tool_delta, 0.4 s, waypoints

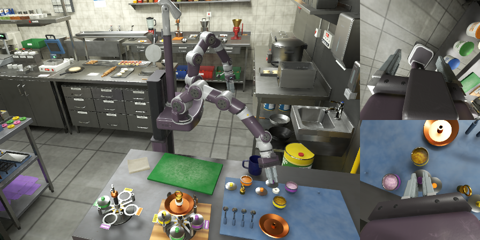R 429 934 975, 15 82 -56, -97 0 -25, 16. L 364 807 1865, 15 98 -15, 10 -16 -98, 94. Base. Camera 1041, -2 50 87, 100 5 0

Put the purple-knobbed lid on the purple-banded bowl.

R489425495519500474484 L500500500500500500500 B500500500
